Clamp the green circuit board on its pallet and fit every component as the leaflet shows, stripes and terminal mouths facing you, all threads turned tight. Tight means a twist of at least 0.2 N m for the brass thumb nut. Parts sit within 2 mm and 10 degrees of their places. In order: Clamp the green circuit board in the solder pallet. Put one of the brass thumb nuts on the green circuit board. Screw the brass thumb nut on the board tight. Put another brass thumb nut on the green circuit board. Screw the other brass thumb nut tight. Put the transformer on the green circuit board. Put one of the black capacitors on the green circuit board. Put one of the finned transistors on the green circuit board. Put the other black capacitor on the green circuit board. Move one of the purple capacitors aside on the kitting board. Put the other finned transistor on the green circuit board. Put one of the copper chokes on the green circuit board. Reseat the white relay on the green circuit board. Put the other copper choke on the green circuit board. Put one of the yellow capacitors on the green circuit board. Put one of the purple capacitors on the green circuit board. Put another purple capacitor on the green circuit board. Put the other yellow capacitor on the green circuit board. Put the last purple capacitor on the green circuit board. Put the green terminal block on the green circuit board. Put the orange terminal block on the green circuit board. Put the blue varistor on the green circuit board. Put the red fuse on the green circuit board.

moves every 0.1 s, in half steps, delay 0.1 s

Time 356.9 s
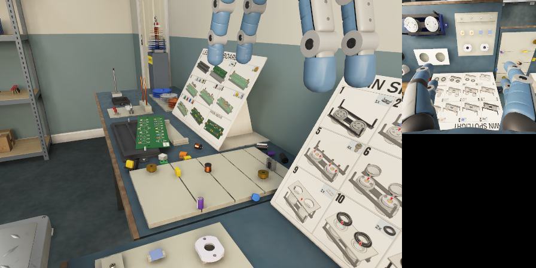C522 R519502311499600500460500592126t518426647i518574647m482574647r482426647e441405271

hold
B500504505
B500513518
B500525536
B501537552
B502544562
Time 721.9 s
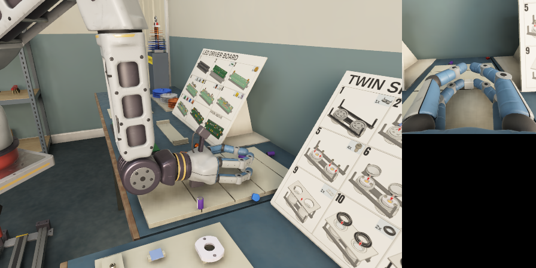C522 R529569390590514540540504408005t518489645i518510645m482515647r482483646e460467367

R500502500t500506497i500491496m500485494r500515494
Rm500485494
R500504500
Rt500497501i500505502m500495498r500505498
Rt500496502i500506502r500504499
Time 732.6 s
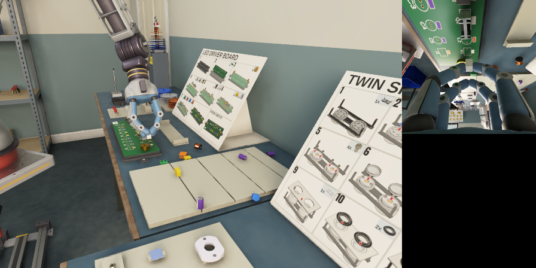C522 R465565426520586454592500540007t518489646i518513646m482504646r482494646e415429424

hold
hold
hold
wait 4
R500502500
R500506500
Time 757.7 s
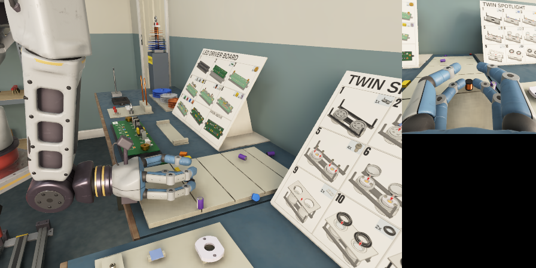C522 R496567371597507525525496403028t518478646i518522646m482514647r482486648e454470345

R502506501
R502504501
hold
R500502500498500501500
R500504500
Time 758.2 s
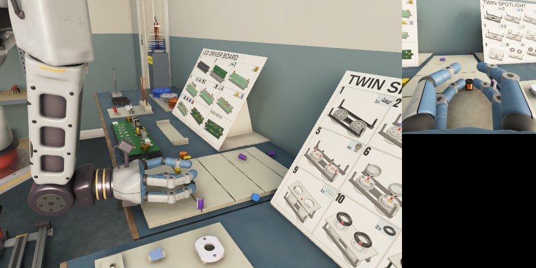C522 R496568371597507525525496403028t518478646i518522646m482514647r482486648e454472345

hold
R500500500
hold
hold
hold
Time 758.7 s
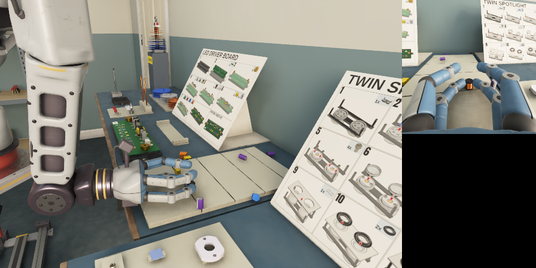C522 R496569371597507525525495403028t518478646i518522646m482514647r482486648e454472345

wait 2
R500496500
R500494500
R500492500
R500492500
R500492500
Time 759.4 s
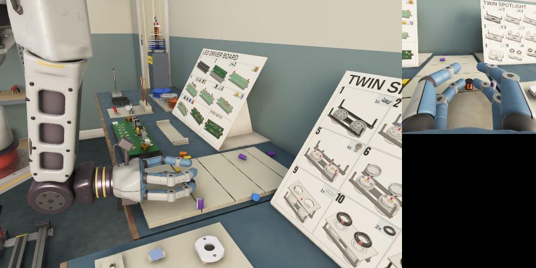C522 R496567371597507525525495403028t518478646i518522646m482514647r482486648e454470345

hold
hold
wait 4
R499502502500516500500
R497506503500528500500
R497506505500522500500
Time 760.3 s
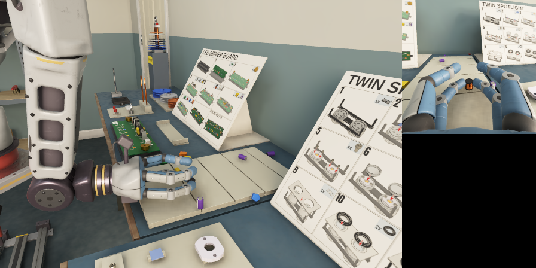C522 R496567371598507518519495402028t518478646i518522646m482514647r482486648e457471350

hold
hold
hold
hold
R500502500
R500504500
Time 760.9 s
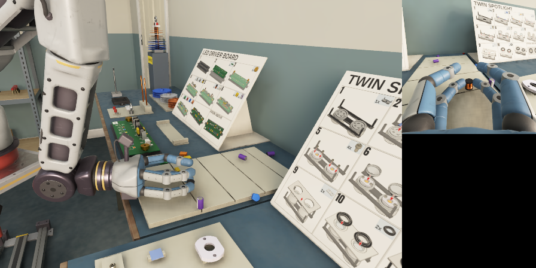C522 R496567371599507512512495401028t518478646i518522646m482514647r482486648e458472353

R500506500
R502506501
hold
R501502502
R500504500
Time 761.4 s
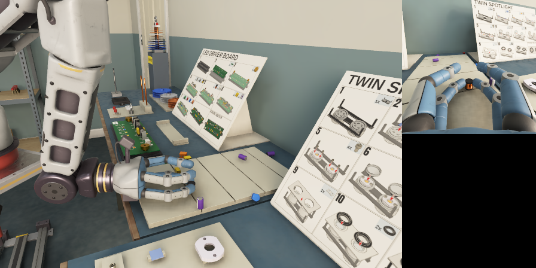C522 R496568371599507512512495401028t518478646i518522646m482514647r482486648e459474353

hold
R500500500
hold
hold
hold
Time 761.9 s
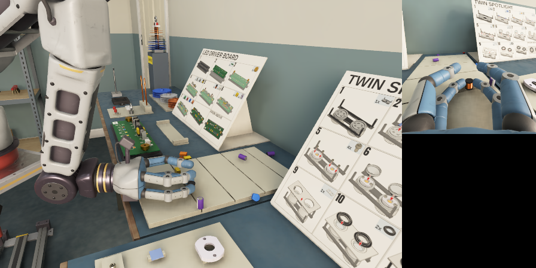C522 R496569371599507512512495401028t518478646i518522646m482514647r482486648e459474353

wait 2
R500498500
R500494500
R500492500
R500490500
hold
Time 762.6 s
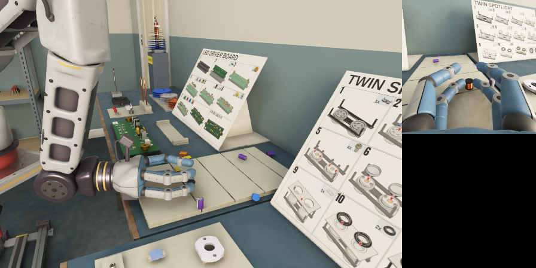C522 R496568371599507512512495401028t518478646i518522646m482514647r482486648e459473353

R500496500
hold
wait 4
R499500498500490500500
R499502496502480499500
R500502492502474499500
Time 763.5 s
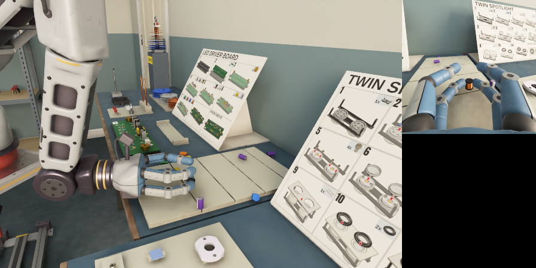C522 R496567372599507514515495401028t518478646i518522646m482514647r482486648e458471352

R500504494501474502500
R498502494501474502500
R499502496501476502500
R499502496500484500500
hold
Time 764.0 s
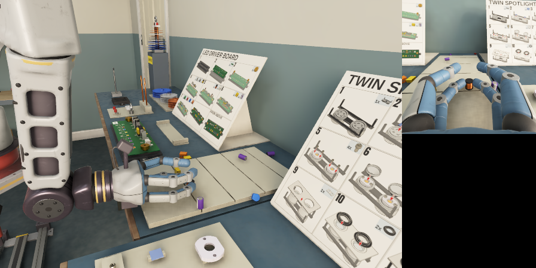C522 R496567371593507537538497407028t518478646i518522646m482514647r482486648e449469339

hold
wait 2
R500502500
R501504502
R502506501
R502506501
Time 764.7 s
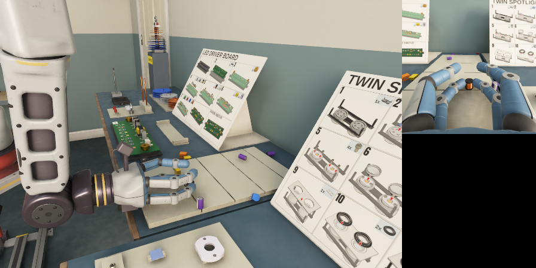C522 R496568371592507539539497408028t518478646i518522646m482514647r482486648e450470339

R502504501
hold
R500502500
hold
R500502500
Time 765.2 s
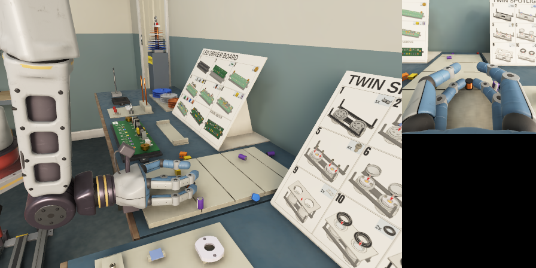C522 R496569371592507539539497408028t518478646i518522646m482514647r482486648e450471339

hold
hold
hold
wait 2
R499502498
hold
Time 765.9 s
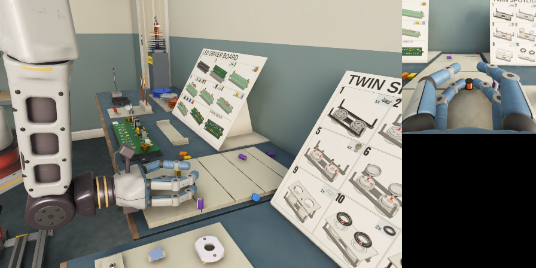C522 R496569371592507539539497408028t518478646i518522646m482514647r482486648e450471339

R500504500
hold
hold
R500500500
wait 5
Rm500508500r500492500
Rm500507499r500493499
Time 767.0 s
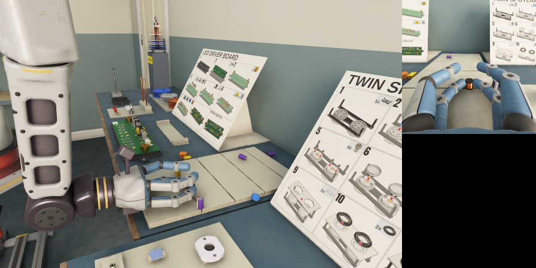C522 R496570371592507539539497408028t518478646i518522646m482514647r482486648e450472338

hold
Rm500505500r500495500
Rm500502500r500498500
hold
hold
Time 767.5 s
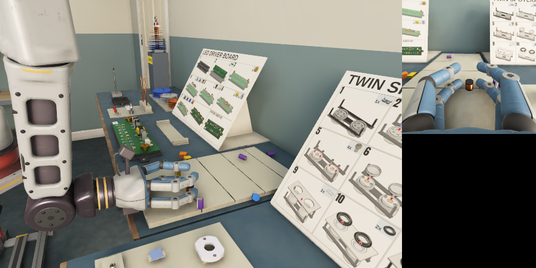C522 R496570371592507539539497408028t518478647i518522646m482521646r482479647e451472338

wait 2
R500478500502498499500t500501500i500499500m500499500r500502499
R500460500504492501500t500505499i500494499m500494499r500507498
R501464498510474506500t500501500i500500501m500499500r500501500
R503480495515452510500i500500501m500501500r500498500
R503486489509438516500r500497501
R502490487493432521500
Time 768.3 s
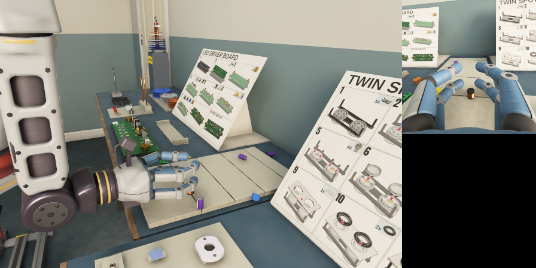C522 R496563371580507560560506420025t518480646i518521647m482520646r482480646e442463335

R504488486477434523500
R505486488465438524500
R505482488455444525500
R505484488449450525500
R504484493444456524500
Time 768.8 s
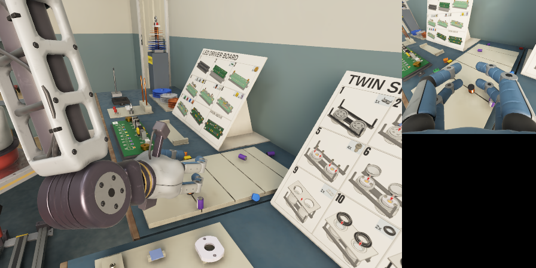C522 R496560368532541585592508462025t518479646i518521647m482521646r482479647e437451343

R505484495440460523500
R505486496436464522500
R506488498435468519500
R507490502434470515500
R505490505430470511500
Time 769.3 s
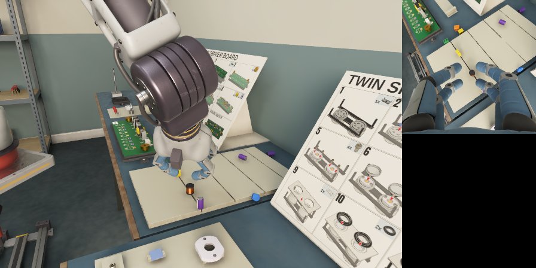C522 R496558366495584554599513489025t518479646i518521647m482521646r482479647e436440363

R504492507429472506500
R503494510429472499500
R503496512432468494500
R501498512435466489500
R499500511441466483500
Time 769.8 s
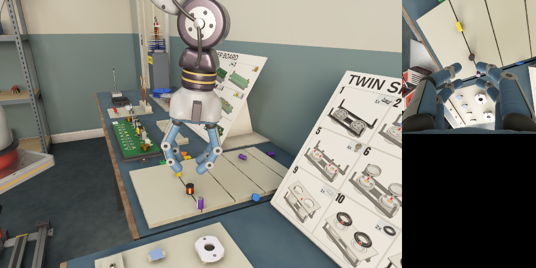C522 R498556366490599491599511509025t518479646i518521647m482521646r482479647e432433383

R497504511449464481500
R496506509459466480500
R496510507470468482500
R497518505481476485500
R499528502489484491500
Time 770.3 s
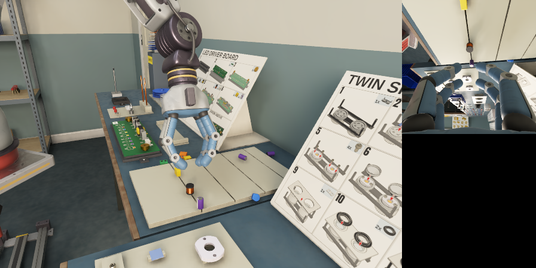C522 R498558367515588456593502536025t518479646i518521647m482521646r482479647e427430393

R500534500
R500534500499498498500
R500522500
hold
hold
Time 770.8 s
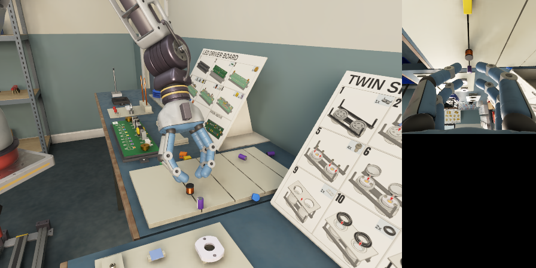C522 R498564368520587454592500540025t518479646i518521647m482521646r482479647e431432393

hold
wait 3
R500510500
R498520501
R498526501499500502500
R500524500
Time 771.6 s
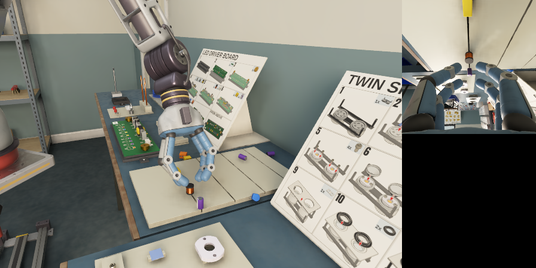C522 R498568368520586454592500540025t518479646i518521647m482521646r482479647e434434393

R502520501500500500500
R500514500
R500508500
R500504500
hold
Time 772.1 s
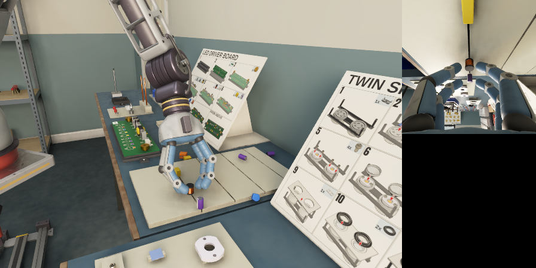C522 R498571368520586454592500540025t518479646i518521647m482521646r482479647e436436394

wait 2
Rt500503500i500496500m500497500r500504500
Rt500507500i500494500m500494500r500505500
Rt500505500i500494500m500491500r500505500
Rt500505500i500494500m500496500r500505500
Rt500504500i500495499m500496500r500505500
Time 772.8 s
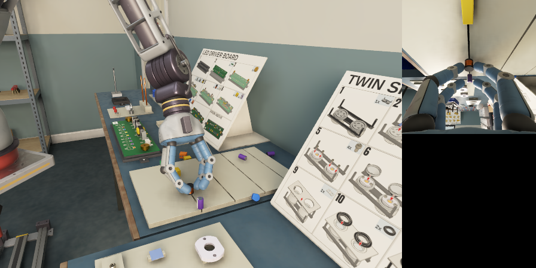C522 R498571368520586454592500540014t518485647i518515647m482514646r482485647e436436394

Rt500503499i500494498m500496499r500505498
Rt500508496i500486494m500489495r500511495
Rt500513493i500478489m500482491r500517491
R500488500t500514493r500515492
R498466501t500514494i500478490m500487494r500513494
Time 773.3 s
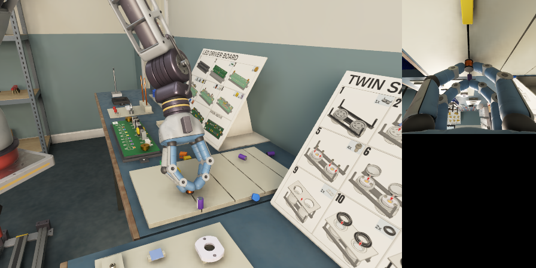C522 R498570368520586454592500540010t518487646i518513646m482505643r482494643e436436394

R490446515
R478436540
R465446566
R450472589
R444492603
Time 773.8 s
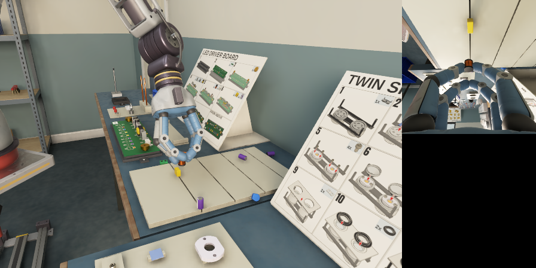C522 R491558381520586454592500540010t518487646i518513646m482505643r482494643e423427399

R441500606
R443502606
R443502606
R441502606502500501500
R441500606
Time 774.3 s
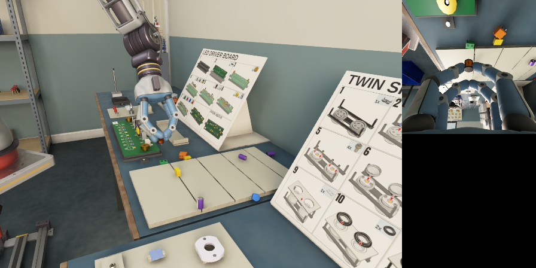C522 R477557406520586453592500540010t518487646i518513646m482505643r482494643e416426410

R445502601
R451506591
R459516576
R469530559
R481538537
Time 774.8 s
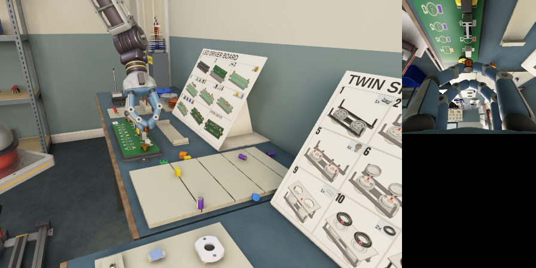C522 R463561430520586454592500540010t518487646i518513646m482505643r482494643e411428425

R492538517
R499528504
R500514500
hold
hold
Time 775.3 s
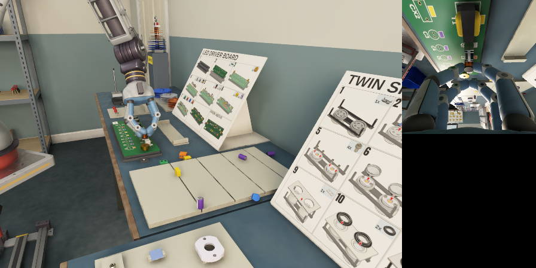C522 R462566432520587454592500540010t518487646i518513646m482505643r482494643e414431429

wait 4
R500502500
R502506499
R502508501
R501506502
R500504500
